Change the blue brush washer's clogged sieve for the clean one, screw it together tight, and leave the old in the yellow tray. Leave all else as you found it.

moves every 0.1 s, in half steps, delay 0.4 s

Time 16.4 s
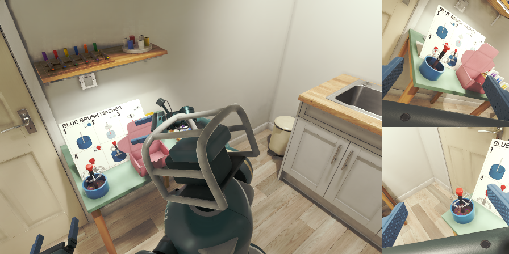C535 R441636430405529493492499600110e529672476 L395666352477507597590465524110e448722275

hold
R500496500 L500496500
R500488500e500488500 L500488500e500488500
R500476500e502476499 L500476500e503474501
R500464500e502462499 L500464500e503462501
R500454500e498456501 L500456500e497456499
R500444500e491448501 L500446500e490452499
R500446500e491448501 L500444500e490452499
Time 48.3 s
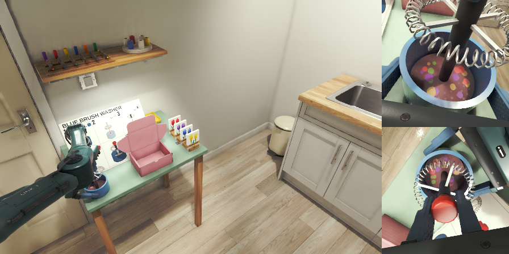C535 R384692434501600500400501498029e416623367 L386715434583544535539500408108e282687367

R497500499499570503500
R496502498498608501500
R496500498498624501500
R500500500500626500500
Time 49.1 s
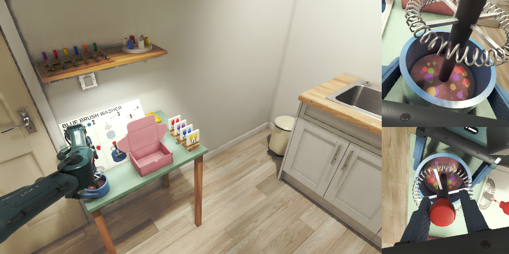C535 R383692434500600500427500568039e416623367 L386715434583544535539500408108e282687367

R500500500500626500500
R500500500500624500500
R500500500498626501500
R500500500498626501500
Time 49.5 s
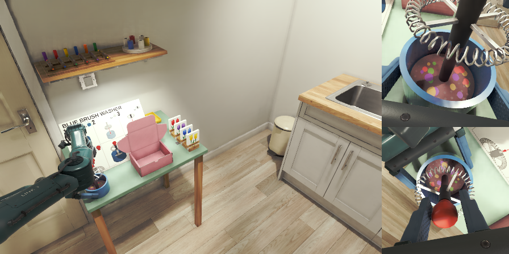C535 R383692434500600500508500600039e416624367 L386715434583544535539500408108e282687367

R500502500498626501500
R500500500500626500500
R500500500500626500500e499514498
R500500500500624500500
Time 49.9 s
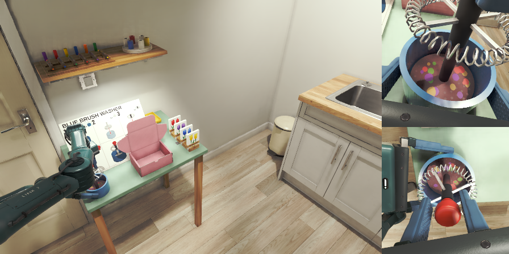C535 R383692434500600500583500556039e416625367 L386715434583544535539500408108e282687367

R500502500498626501500
R500500500498624501500
R500500500498626501500
R500500500500626500500
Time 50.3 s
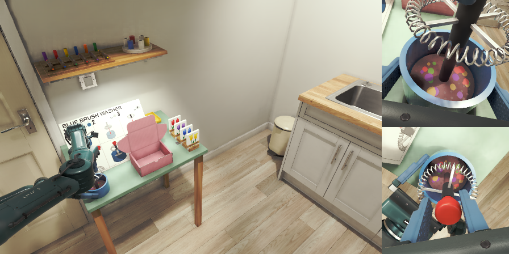C535 R383692434500600500595500470039e415627366 L386715434583544535539500408108e282687367

R500500500498626501500
R500500500498604501480
R500500500500556500500
hold
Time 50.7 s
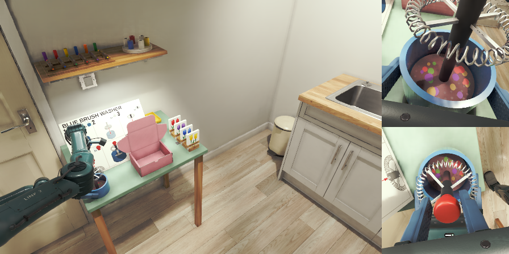C535 R383692434500600500537500407039e415629366 L386715434583544535539500408108e282687367

hold
R498500501500476500500
R498500501500430500500
R498500501502392499500
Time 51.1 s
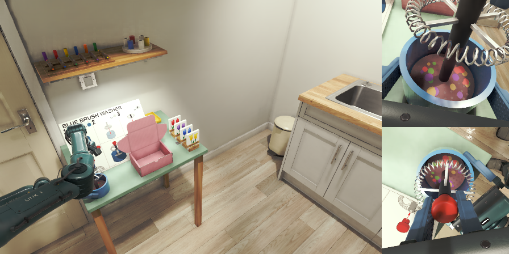C535 R383692434500600500479500402029e415630365 L386715434583543536539500408108e282687367

R498500501502376499500
R499502503502374499500
R499502503503374501500
R498502504503374501500
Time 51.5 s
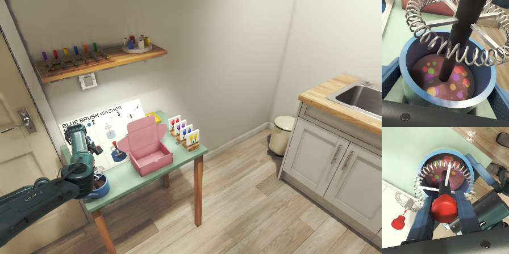C535 R383692434500600500510500401029e415629366 L386715434583543536539500408108e282687367

R498502504503374501500
R496502505503374501500
R496502505501374502500
R495502503501374502500
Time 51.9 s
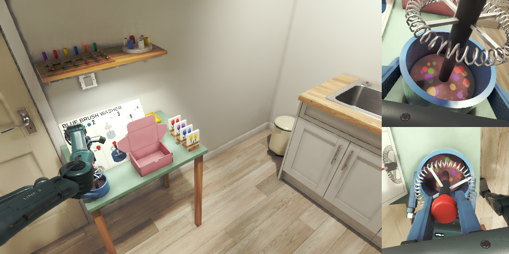C535 R384692433500600499584499446029e415627366 L386715435583543536540500408108e282687367

R495502503501374502500
R495502503501372502500
R493502504501372502500
R492502503503372501500
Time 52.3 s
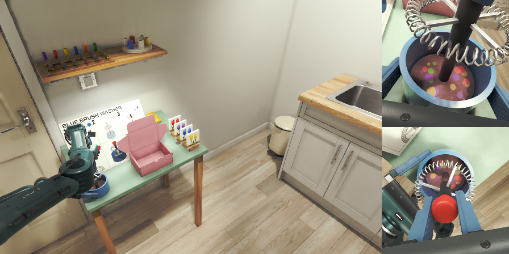C535 R384691434501600499595499531029e416625366 L386715435583543535540499408108e282687368

R492502503503374501500
R494502501501374502500
R494502501501372502500
R494502501503374501500
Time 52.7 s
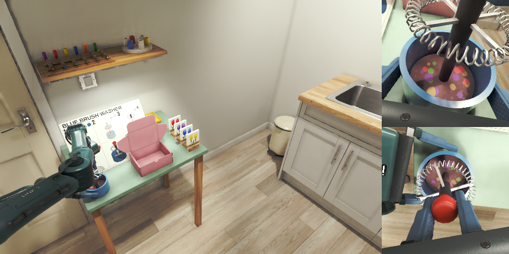C535 R384691434501600499534501594029e416624367 L386715435583542536540499408108e281687367

R494502501503374501500
R496502500501372502500
R494502499500374500500
R494502499500396500500
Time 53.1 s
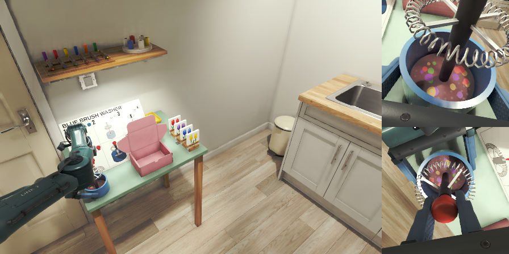C535 R384691434501600500448501586029e416623367 L386715435583543536540499408108e281687367

R494502499500444500500
R497502499
hold
hold
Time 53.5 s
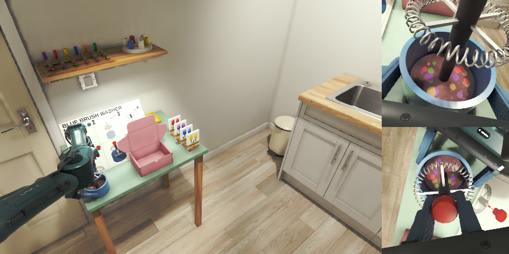C535 R384691434501600500401501514029e416622367 L386715434583543536539500408108e282687367

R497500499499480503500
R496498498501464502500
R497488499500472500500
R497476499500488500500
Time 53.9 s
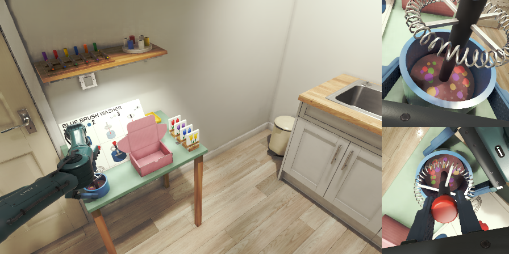C535 R384691434501600500400501499029e416622367 L386715434583543535539500408108e282687367

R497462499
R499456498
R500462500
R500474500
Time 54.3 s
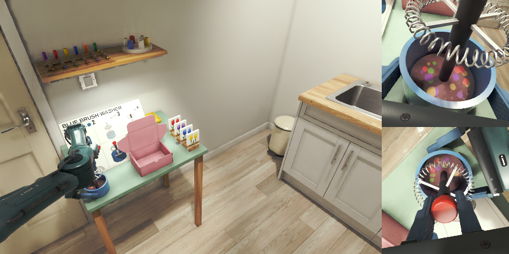C535 R383690434500600500402500482029e416621367 L386715434583543535539500408108e282687367

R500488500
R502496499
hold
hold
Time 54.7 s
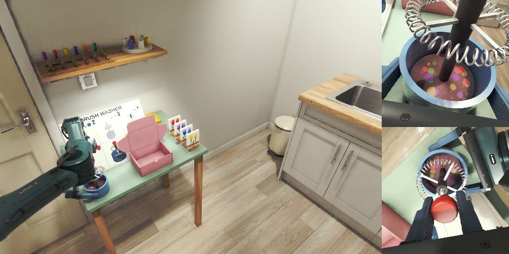C535 R383682434500600501402500481029e417617367 L386715434583544535539500408108e282687367

R521482508508498495500 L500500500500500500510
R546464514521496489500
R582456522532494483500
R605462524537494480500 L496498498
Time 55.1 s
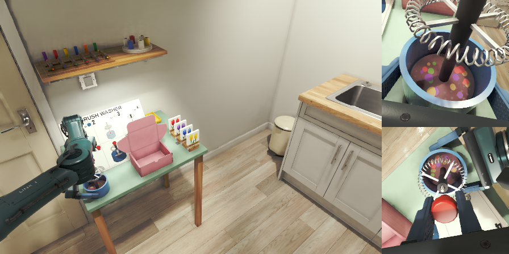C535 R383681434500600500402500481029e418617367 L386715434583544535539500408108e282687367

R618466528538494478500 L478492490
R621466528538494478500 L453486482
R621464524537494477500 L434478477499506503500
R620464522539494476500 L431474479500512507485
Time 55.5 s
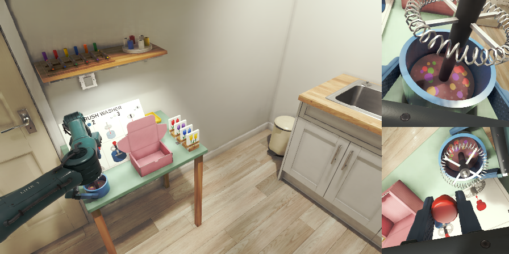C535 R398674438510597520403514479029e427611360 L386715434583544535539500408110e282687367

R620462522539494476500 L445466492500520514500
R618462519539494476500 L464458503498528520476
R601464515536494475500 L484444517499534524500
R579470510531496478500 L497436521497538525479
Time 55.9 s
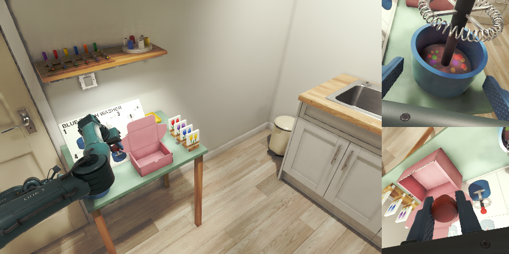C535 R423666443523585546408535482029e439608349 L374711430583546532536501407105e269685365

R551480506523498484500 L509426522498540527500
R525488503515500490500 L520424521498540527480
R511494503 L530420519498540527500
R503498501503500498500 L537424515498538527485
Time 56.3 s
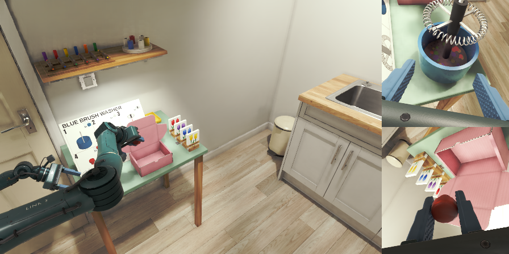C535 R444659447534566567416554489029e447608338 L369701432579559513514504401072e264682383

R500500500 L537434510499532524500
L532448506500526519500e574464562
L521466503498520513500
L512482500498512508500
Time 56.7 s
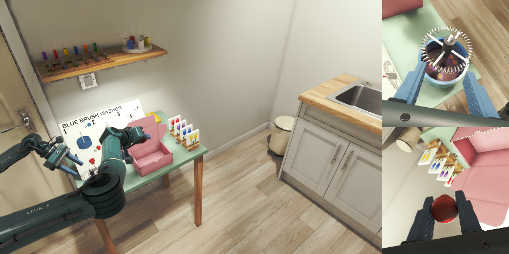C535 R447657447536559572419558493029e448610336 L374685436567574492485503401044e276674409

L504494500499506503500
hold
L500500500
hold
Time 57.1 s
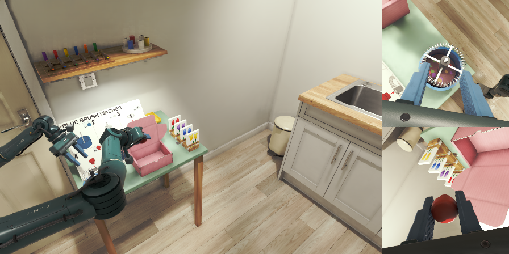C535 R447657447536559572419558493029e448610336 L379677437556581483471500404042e287668419

L502504499500500500496
L516520495
L530538491500500500496
L539558490
L534568491
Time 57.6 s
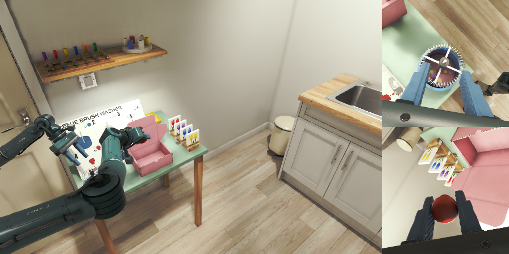C535 R447657447536559572419558493029e448610336 L379677436556581482470500405038e288668419

L522560493
L510540496500498500500
L503520498
L502510499
